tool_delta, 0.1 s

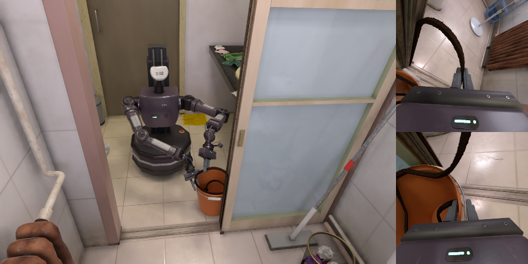R 48 1315 1235, 37 70 -61, -91 14 -39, 20. L 90 1026 1111, -9 62 -78, -71 -59 -39, 4. Camera 1556, 2 56 83, 100 -4 0

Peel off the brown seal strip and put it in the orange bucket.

R500500500500500500495 L493476486503501503497
